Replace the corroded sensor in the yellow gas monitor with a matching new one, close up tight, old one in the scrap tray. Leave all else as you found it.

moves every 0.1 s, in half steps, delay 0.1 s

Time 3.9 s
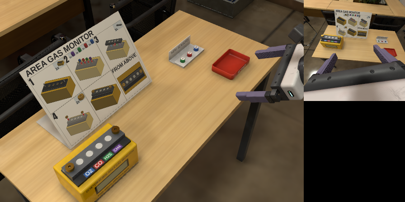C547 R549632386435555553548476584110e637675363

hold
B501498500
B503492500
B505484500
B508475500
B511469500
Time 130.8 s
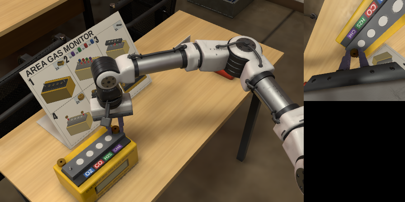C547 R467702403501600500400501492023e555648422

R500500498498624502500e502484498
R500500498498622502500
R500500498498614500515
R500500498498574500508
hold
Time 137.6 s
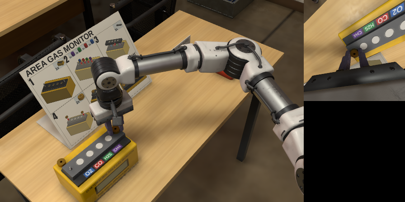C547 R467702403500600501414501450023e555649422

R502500498498622500500e502484498
R500500498498622502500
R500500498498624502500e504486499
R500500498498616502515
R500500498498574500508
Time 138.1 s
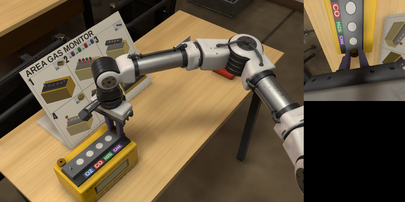C547 R467702403500600500423500564023e555646422

R500500498500528500500
hold
hold
hold
R500500502
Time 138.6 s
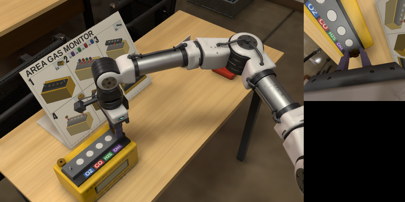C547 R467702403500600500448500585031e555645422

hold
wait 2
R500500500500452500500e500500500
R500500500500402500500
R500500500500378500500e500512502
R500500500502378500500
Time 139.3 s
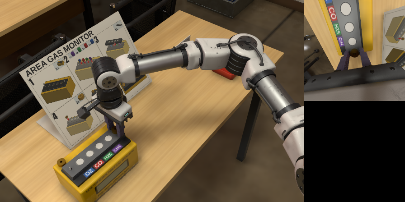C547 R467702403500600500423500563031e555646422

R500500500502378500500e502512502
R500500500502376500500
R500500500502376498500e496506499
R500500500502378498500
R500500500500378500500e496504499
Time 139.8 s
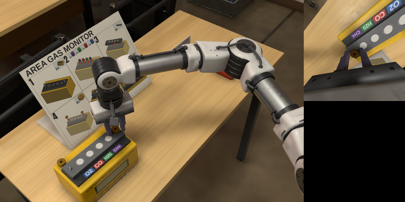C547 R467702403500600500414500449031e555649422

R500500500500378500500
R500500500502376500500
R500500500502376500500e496506499
R500502500502378500500
R500500500502378500500e498502500
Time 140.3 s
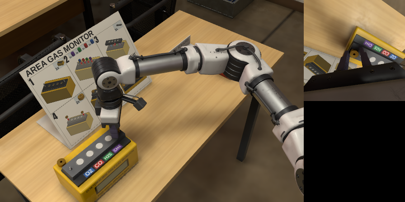C547 R467702403500600500507500400031e555652422

R500500500502376498500
R500500500502376500500e496504499
R500500500500378500500
R502500500500378500500e498504500
R500500500502378500500
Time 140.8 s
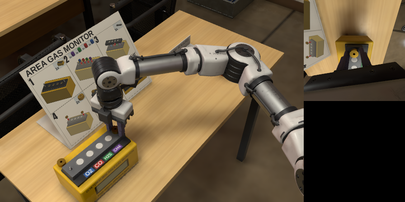C547 R467702403500600500592500461031e555653422

R500500500502378500500e498502500
R500500500502376500500
R500500500502376500500e500502500
R500502500502378500500
R500500500502378500500e498500500
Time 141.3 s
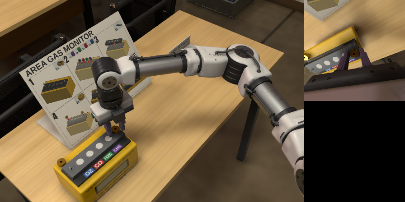C547 R467702403500600500582500557031e555655422

R500500500500376500500
R500500500500384500481
R500500500500426500500e498500500
hold
hold
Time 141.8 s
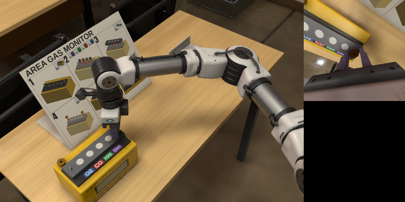C547 R467702403500600500498500600031e554656422

hold
R500502500500500500500
R500502500500508500500
R500502500500548500500
R500502500500594500500e500498500
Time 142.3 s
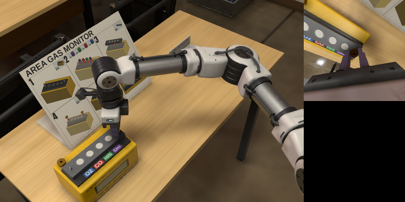C547 R467702403500600500503500600023e554655422

R500502500500618500500
R500502500498624500500e502494500
R500502500498624500500
R500502500498624502500e500494500
R500502500498624502500
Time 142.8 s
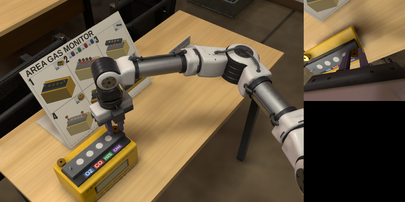C547 R467702402501600500583499556023e554654422

R500502502498624502500e502494500
R502502502498624500500
R502502502498624500500
R502500500498624500500e502494500
R502500500498624500500
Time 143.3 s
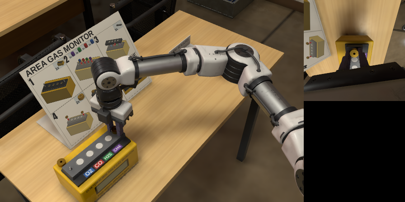C547 R467702402500600500581500441023e554654422

R502500500498624500500e502490500
R502500500498622500500
R504500501498622500500e504490501
R504500501498624500500
R504500501498624500500e504494501
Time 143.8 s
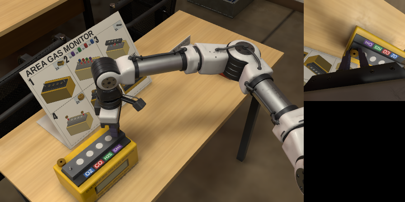C547 R467702403500600501483501401023e555651422

R502500498496624499500
R502500498496624501500e504492501
R502500498498624502500
R502500498498624502500e506490501
R502500498498622502500
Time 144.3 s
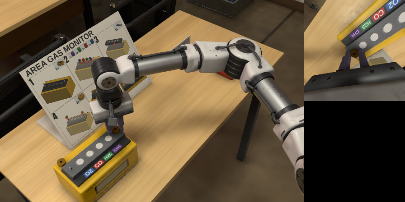C547 R467702403500600501404501472023e555649422

R502500498498622502500e502484498
R500500498498616502500
R500500498498576502500
hold
R500500498500508500500
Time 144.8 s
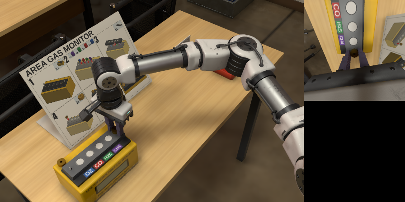C547 R467702403500600500416500554024e555647422

hold
hold
R500500500500502500515
hold
hold
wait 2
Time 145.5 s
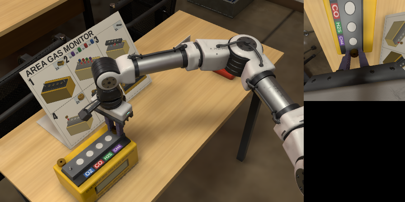C547 R467702403500600500417500556024e555647422

hold
R500498500
R500486500
R496472497500494500500
R472470482500470500500
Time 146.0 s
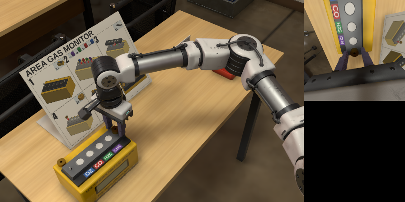C547 R467700403500600500418500557038e555646422

R445478465500440500500e441490475
R417492449500412500500e413498460
R404502441500396500500e401506448
R398508438502390500500e400518440
R398510440502390502500e401516432
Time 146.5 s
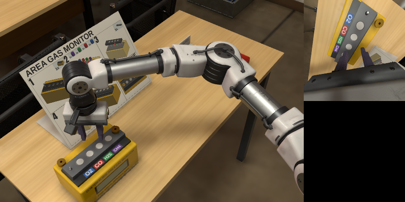C547 R452697393501600499400501502038e539645414

R405510443502398502500e408510427
R419510449502410500500
R448518468502442500500
R476526486500474502500
R494520499
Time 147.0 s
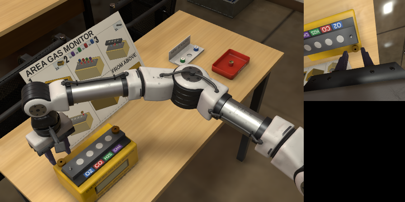C547 R430700379501600500431501427038e518649397

hold
R500500500502500500500
hold
R500502502500502500500
R498508502500508500500
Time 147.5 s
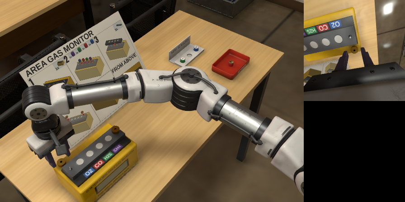C547 R429702379500600500433500426038e518650396

R498514502500516500500
R498522500500516500500
R500524500500512500500
R500522500500506500500
R500518502
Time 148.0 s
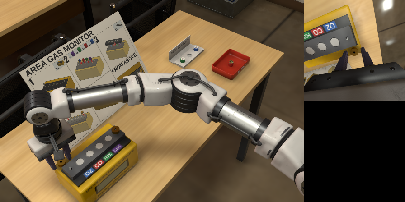C547 R429707379500600500425500434038e518653396

hold
R500504500
hold
R500500500500500500474
hold
hold
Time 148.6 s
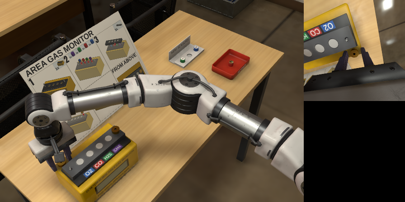C547 R429708379500600500425500434038e518654397

hold
hold
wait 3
R500482500
R500464498500496500500e502478498
R503450496500472500500e504470499
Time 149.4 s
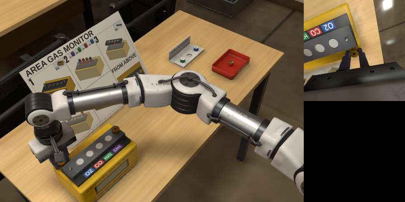C547 R429707379500600500425500434023e518654397

R507448495500442500500e502468498
R509464493500410500500
R511482494502390500500
R511496494502380500500e507502509
R511500492502378500500e509500509
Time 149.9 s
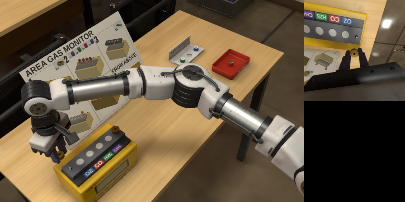C547 R431697378500600500474500403023e519649397

R513498492500378500500e509500509
R513500492500378500500e509502509
R511500492502378500500e505502507
R511502492502378500500e505506507
R513502492502378500500e509506509
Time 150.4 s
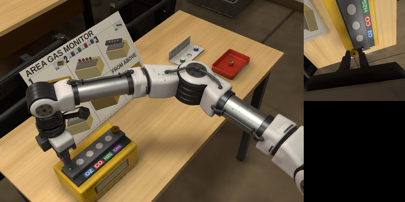C547 R434697376500600500575500433023e521649400

R513500492502378500500e505502507
R513500492502378500500e505504507
R511500492502376500500e507506507
R511500492500376500500e507504507
R513502492500378500500e505506507
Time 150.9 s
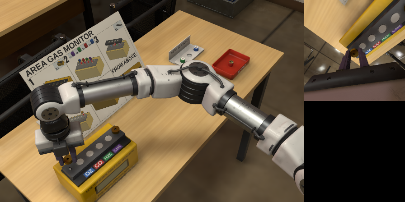C547 R437698374500600500597500526023e523650402

R513502492502378500500e505506507
R511502492502380500500e509506507
R509500493502396500500e505502505
R509500495500418500500e505502505
R504500499500452500500
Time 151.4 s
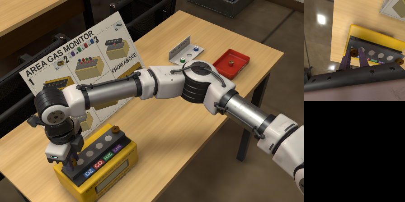C547 R440698372500600500514500599023e524651403

R502498498500480500500
hold
R500500500
hold
hold
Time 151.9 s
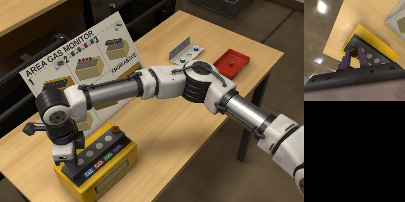C547 R441698372500600500491500600023e525652404

R490500498500496500500
R482502497500492500500
R482506497500492500500
R488510500500494500500
R494510501
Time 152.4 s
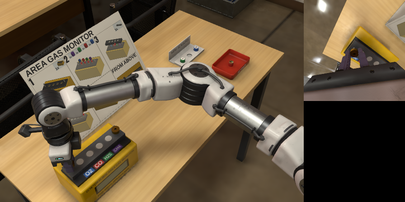C547 R438699371501600500487500599023e523652402

R498510500
R500510500
R502512500
R500514500500500500500
hold
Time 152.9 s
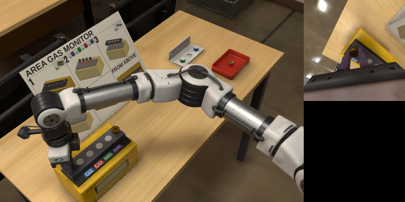C547 R438700372500600500486500599023e522653402

hold
R500506500
R502500500
R502498498
R502496498
hold
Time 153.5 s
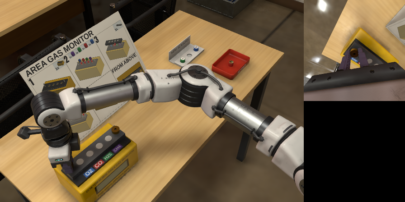C547 R438700372500600500486500599023e522653402

hold
hold
hold
R500502502
R500506502
R500508500
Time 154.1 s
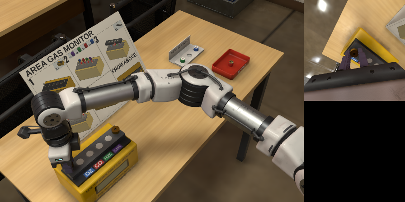C547 R438700372500600500486500599023e522653402

R500508500
R500510500
hold
R500504502
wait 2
R500504502500550500500e500492500
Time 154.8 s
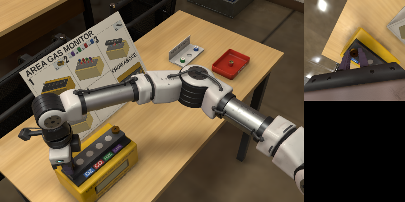C547 R438701371500600500486500599023e522654402

R500504502500598500500
R500504502498622500500
R500504502498624500500e498496500
R500504502498626500500
R500504502498626500500
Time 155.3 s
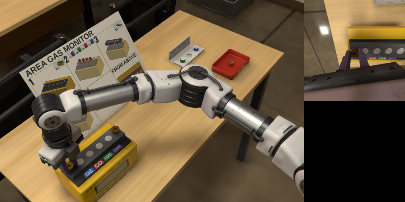C547 R438701371500600500550500587023e522653402

R500504502498626500500e504498503
R500504502498626500500
R500504502498626500500
R500504502498626500500e504500503
R500504502498626500500
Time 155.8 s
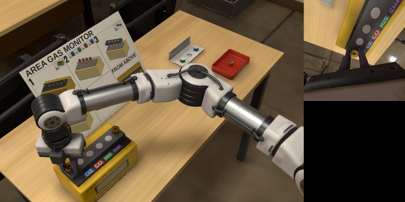C547 R438701371500600500598500482023e522653402

R500504502498624500500e500492500
R500502502498624500500
R502504502498618500514
R502504502498576500508
R502504500498530500500
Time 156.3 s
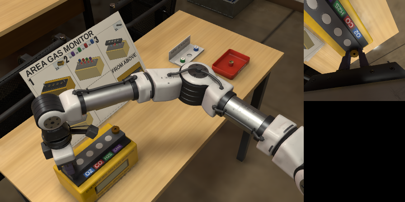C547 R438701371500600500529500404023e522652402

hold
hold
R500500500500500500500
R500498500500492500500e502492500
R498498500500450500500e498492498
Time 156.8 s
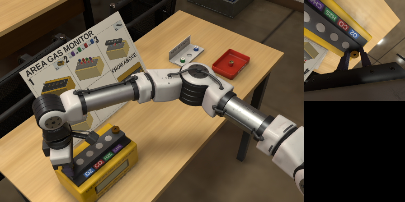C547 R438702371500600500516500401031e523652402

R500498500502406500500
R500500500502382500500e500502500
R500500500502376500500
R500500500502376500500
R500500500502376500500e500502500
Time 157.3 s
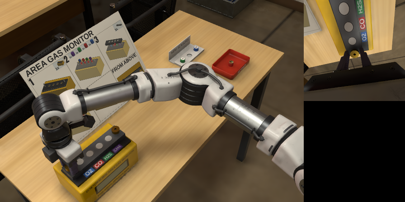C547 R438701372500600500581500441031e523652402

R500500500502376500500
R500498500502376500500e500500500
R500500500500376500500
R500500500500376500500e500500500
R500500500502376500500
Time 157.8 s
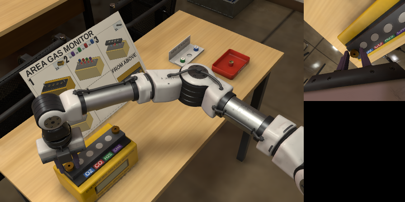C547 R438701371500600500588500547031e522653402

R500498500502376500500e502500500
R500500500502376500500
R500500500502384500481e502496500
R500500500500426500500
R500498502500472500500
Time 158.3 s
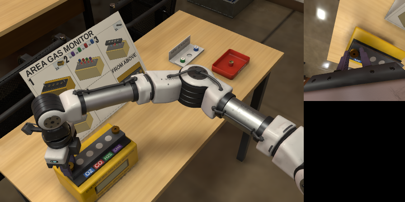C547 R438701371500600500498500600031e522653402

R500500500
hold
hold
R500500502500508500500
R500500502500550500500
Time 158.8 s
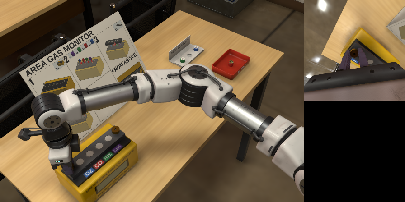C547 R438701371500600500486500599023e522653402

R500500502500594500500e500500500
R500500500500618500500
R500500500498624500500e504496503
R500500500498624500500
R500500502498622500500e500494500
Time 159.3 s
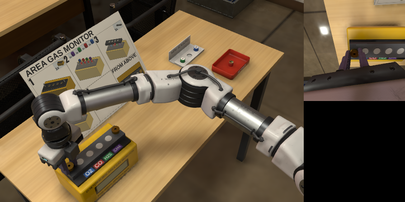C547 R438701371500600500559500580023e522653402

R500500502498622500500
R500500502498624500500e500496500
R500500500498624500500
R500500500498622500500e500496500
R500500502498622500500
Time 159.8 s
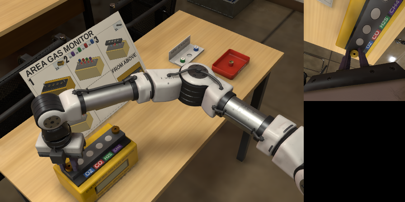C547 R438701371500600500598500483023e522652402

R500500502498624500500e504498503
R500500502498624500500
R500500500498624500500e500494500
R500500500498624500500
R500500502498622500500e502494500
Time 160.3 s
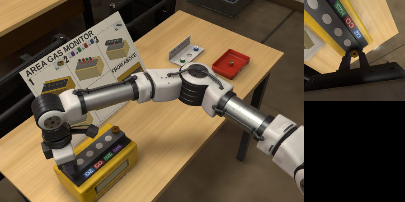C547 R438701371500600500529500404023e522652402

R500500502498622500500
R500500502498624500500e502494500
R500500500498624502500
R500500500498622502500e504494503
R500500502498622502500
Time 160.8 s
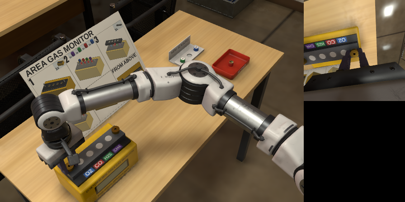C547 R438701371501600501427501432023e522650401

R500500502498624502500e504494503
R500500502498624502500
R500500502498622502500e504492503
R500500502498622502500
R500500502498616500514e502492500
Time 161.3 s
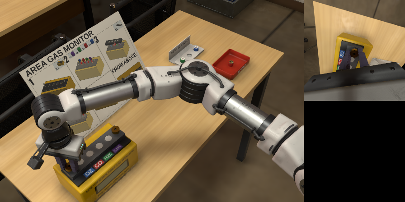C547 R438701371500600500406500534023e523649401

R500500502500574500508
R500500502500530500500
hold
hold
R500500498
